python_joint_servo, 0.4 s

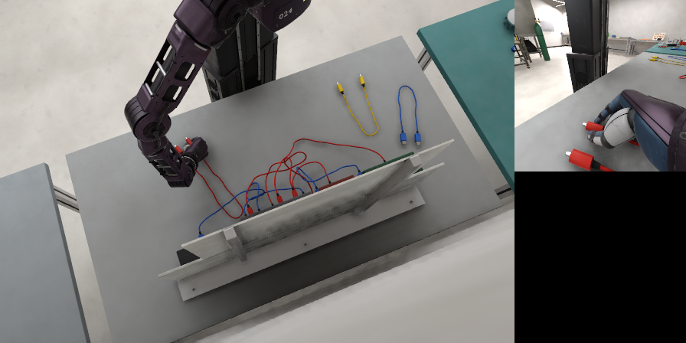R joints -2 57 -69 60 124 -62 -112, 21 -329 862, -63 3 -77, 4 100 1, 6, tips 13 25 105, 13 50 106, 5 37 62, -8 34 55, -18 33 50. Torso joints 924. Base. Camera 540 -464 2058, -24 19 -95, 66 75 -2
arm.servo_j([-0.038, 1.000, -1.211, 1.047, 2.157, -1.077, -1.951])
arm.gripper.move(0.006)
arm.move_thumb(0.013, 0.025, 0.105)
arm.move_index(0.013, 0.050, 0.106)
arm.move_middle(0.005, 0.037, 0.062)
arm.move_ring(-0.008, 0.034, 0.055)
arm.move_little(-0.018, 0.033, 0.050)
torso.move(0.924)
base.move(0.000, 0.000, 0.000)

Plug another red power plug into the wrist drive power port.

arm.servo_j([-0.038, 0.996, -1.211, 1.040, 2.155, -1.074, -1.955])
arm.gripper.move(0.000)
arm.move_thumb(0.014, 0.040, 0.100)
arm.move_index(0.016, 0.032, 0.099)
arm.move_middle(0.005, 0.037, 0.060)
arm.move_ring(-0.008, 0.034, 0.053)
arm.move_little(-0.017, 0.033, 0.049)
